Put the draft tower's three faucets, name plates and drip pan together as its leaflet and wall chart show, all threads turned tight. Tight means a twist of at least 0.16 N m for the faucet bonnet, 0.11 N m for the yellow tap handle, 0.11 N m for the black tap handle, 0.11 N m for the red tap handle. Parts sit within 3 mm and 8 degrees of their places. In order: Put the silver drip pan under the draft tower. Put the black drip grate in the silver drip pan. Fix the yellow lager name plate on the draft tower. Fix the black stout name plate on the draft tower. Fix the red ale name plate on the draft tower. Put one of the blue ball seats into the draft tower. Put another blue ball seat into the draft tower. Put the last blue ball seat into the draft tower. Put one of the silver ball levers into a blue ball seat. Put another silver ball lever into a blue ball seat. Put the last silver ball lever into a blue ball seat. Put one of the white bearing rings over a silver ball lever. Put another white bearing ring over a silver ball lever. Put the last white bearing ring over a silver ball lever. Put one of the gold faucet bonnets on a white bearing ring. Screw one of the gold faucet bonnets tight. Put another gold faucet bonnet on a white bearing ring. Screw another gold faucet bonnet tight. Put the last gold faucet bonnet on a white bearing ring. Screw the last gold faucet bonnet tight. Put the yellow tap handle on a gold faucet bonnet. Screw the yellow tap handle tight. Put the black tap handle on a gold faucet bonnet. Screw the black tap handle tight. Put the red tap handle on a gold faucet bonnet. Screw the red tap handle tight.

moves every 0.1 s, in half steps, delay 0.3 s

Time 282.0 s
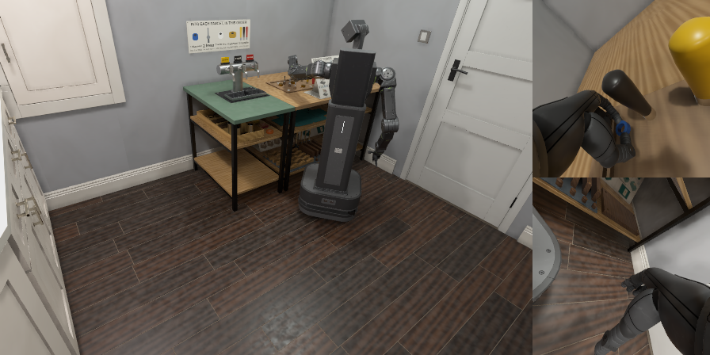C533 R730790759516598488512510599081t513490603i518589604m503590605r489590602l476588586e709686697 L584683928501600502451503413008t515476590i515448591m505462553r491465548l482466543e569649834

hold
L502474497504496500500
L500448496507490500500
L501420491513484499500
L500404486518478497500
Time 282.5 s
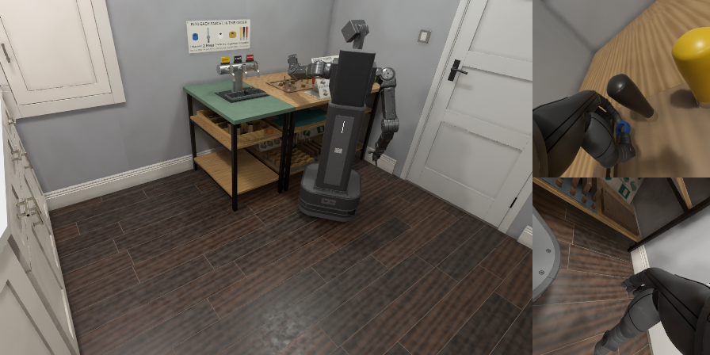C533 R730790759516598488512510599081t513490603i518589604m503590605r489590602l476588586e709686697 L584681928501600502451503413008t515476590i515448591m505462553r492465548l482465543e569648834

L502406475523472498500
L504418464524468496500
L504446453524468496500
L507476445524470496500
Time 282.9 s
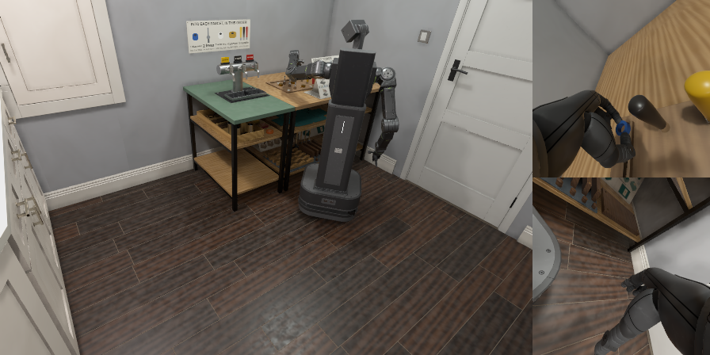C533 R730790759516598488512510599081t513490603i518589604m503590605r490590602l476588586e709686697 L584667926501599512462512408008t515476590i515448591m505462553r492465548l482465543e562648831

L507504440521474497500e443528440
L507524440518476497500
L507534445515480498500
L507536452513486499500
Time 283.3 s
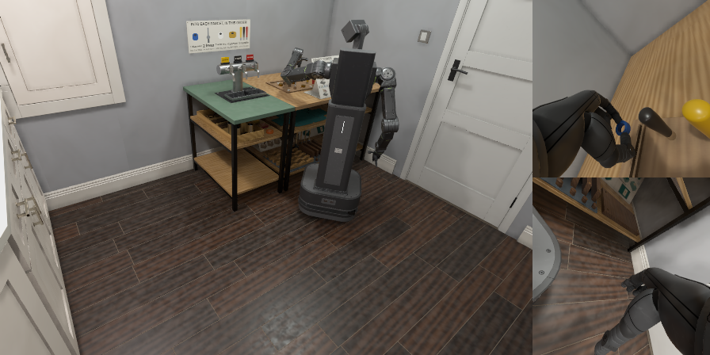C533 R730790759516598488512510599081t513490603i518589604m503590605r489590602l476588586e709686697 L584660920499597525478524405008t515476590i515448591m505462553r492465548l482465543e555652824

L506526468508492498500
L504514483
hold
hold
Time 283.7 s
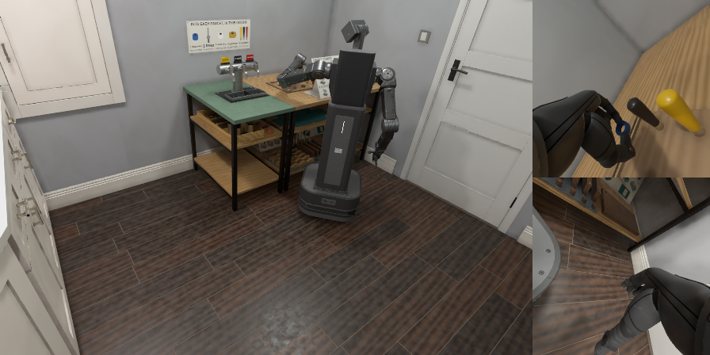C533 R730790759516598488512510599081t513490603i518589604m503590605r489590602l476588586e709686697 L585665911497594534489533406008t515476590i515448591m505462553r492465548l482465543e547656815

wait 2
R500498500 L501494498
R500490500e499490502 L501488498e500488500
R501482498e499480502 L501480498e500478500
R499472497e501470503 L499470497e500470500
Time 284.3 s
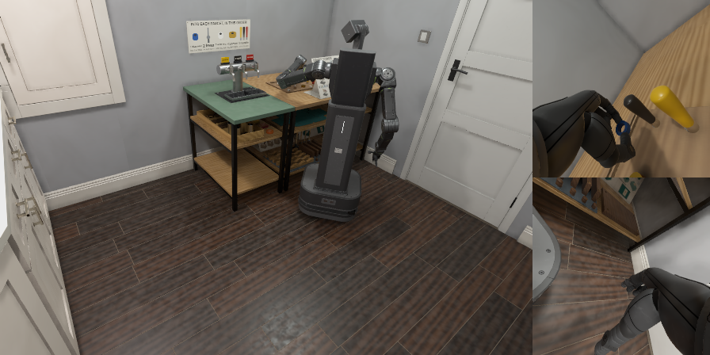C533 R730790759516598488512510599081t513490603i518589604m503590605r489590602l476588586e709686697 L585667910497594535490534407008t515476590i515448591m505462553r492465548l482465543e546657813

R501464498e502462501 L499462497e500462500
R500454500e500454500 L501454498e500454500
R500446500e501448498 L501446498e500448500
R500440500e500444496 L501438498e501444503
